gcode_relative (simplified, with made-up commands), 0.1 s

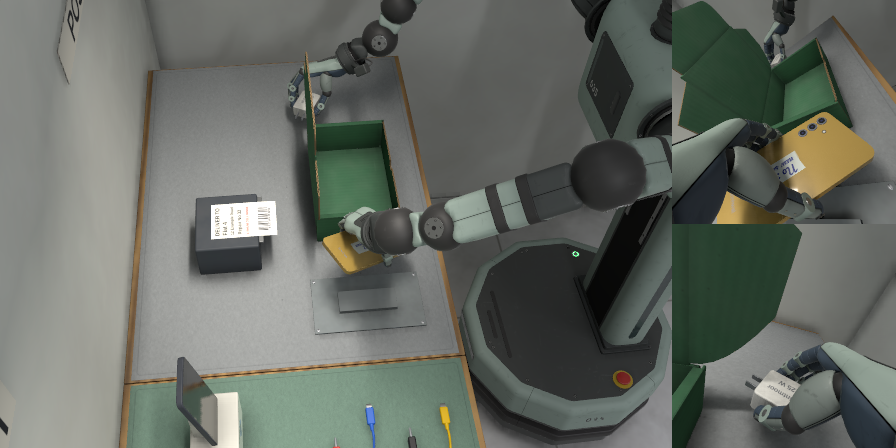R 640 -204 853, 36 41 -84, 88 -44 16, 35, tips 14 14 105, 17 62 106, 4 61 105, -11 60 102. L 561 184 890, -12 -8 -99, -48 88 -1, 71, tips 13 2 105, 18 -84 105, 3 -79 105, -10 -80 102. Base. Camera 717 939 1935, -8 -61 -79, -99 12 1

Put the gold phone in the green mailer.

T1 G91 G1 X-8.8 Y2.9 Z6.2 A-0.2 B0.0 C3.7 S20.2
T2 G91 G1 X-3.3 Y-17.1 Z3.8 A0.1 B0.0 C5.6 S55.9
